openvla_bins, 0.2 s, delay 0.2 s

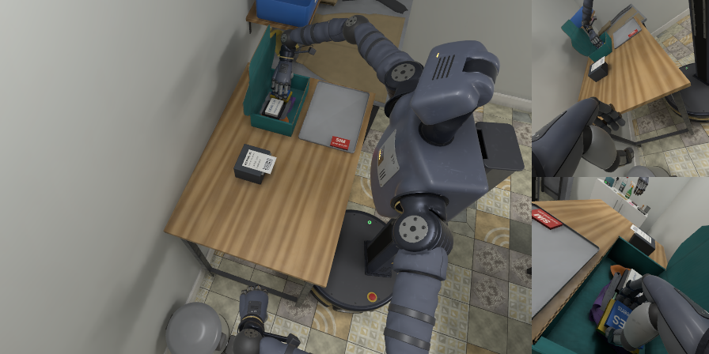R 90 -370 1508, 7 55 83, -33 80 -50, 44, tips 16 16 125, 21 75 125, 4 75 125, -12 73 122, -28 72 109. L -14 378 989, 1 46 89, -8 88 -46, 38, tips 15 -20 125, 21 -73 125, 4 -73 126, -13 -73 121, -28 -76 109. Base. Camera 1217, -1 -46 -89

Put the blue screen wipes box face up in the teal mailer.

128 129 130 128 128 128 76 128 128 128 128 128 128 128 128 128 128 128 128 128 128 128 128 128 128 128 128 128 102 128 128 128 128 128 128 128 128 128 128 128 128 128 128 128 128 128 128
